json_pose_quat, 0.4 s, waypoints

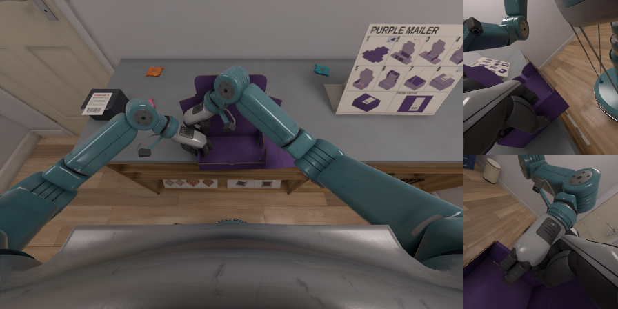R 456 106 840, 0 1 -100, 8 100 1, 0, tips 15 40 124, 21 49 125, 4 49 124. L 406 112 793, 1 -4 -100, -1 100 -4, 4, tips 16 -39 124, 21 -58 125, 4 -58 123. Base. Head 0 63. Camera 154 0 1281, 45 0 -89, 0 -100 0
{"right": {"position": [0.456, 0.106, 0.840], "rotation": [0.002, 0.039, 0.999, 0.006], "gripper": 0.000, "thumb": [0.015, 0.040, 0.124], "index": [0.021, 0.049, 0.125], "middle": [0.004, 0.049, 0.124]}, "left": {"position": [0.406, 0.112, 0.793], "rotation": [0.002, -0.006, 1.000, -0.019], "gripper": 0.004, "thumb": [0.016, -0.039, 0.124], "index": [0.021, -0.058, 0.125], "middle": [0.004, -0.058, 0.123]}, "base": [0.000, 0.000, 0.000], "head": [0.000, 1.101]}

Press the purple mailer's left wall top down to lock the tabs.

{"right": {"position": [0.457, 0.101, 0.826], "rotation": [0.004, 0.046, 0.999, -0.001], "thumb": [0.014, 0.043, 0.123], "index": [0.021, 0.047, 0.125]}, "left": {"position": [0.407, 0.113, 0.792], "gripper": 0.001, "thumb": [0.017, -0.052, 0.119], "index": [0.021, -0.050, 0.121], "middle": [0.005, -0.053, 0.121]}, "head": [-0.006, 1.099]}
